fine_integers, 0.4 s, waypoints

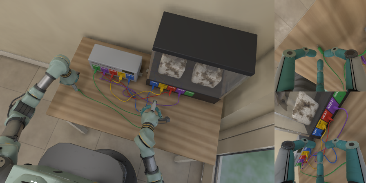R 514 -199 129, 88 0 -47, -47 0 -88, 28, tips 0 -22 132, 19 11 133, -19 11 133. L 527 281 56, 0 0 -100, 98 -21 0, 24, tips 0 20 132, 17 -10 132, -17 -10 132. Base. Camera 184 -168 1101, 36 7 -93, 28 -96 4
51364,-19943,12944,-15559,15599,-9395,2770,0,-2214,13214,1861,1105,13252,-1894,1072,13261,52702,28142,5587,24388,19799,27,2363,0,1990,13234,1744,-990,13247,-1689,-971,13245,0,0,0

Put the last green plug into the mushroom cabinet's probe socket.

51386,-19954,12937,-15556,15604,-9386,2791,0,-2207,13214,1884,1117,13192,-1889,1023,13202,51577,27714,217,24555,19590,23,2388,0,2039,13257,1770,-997,13262,-1732,-1042,13257,10,5,-1
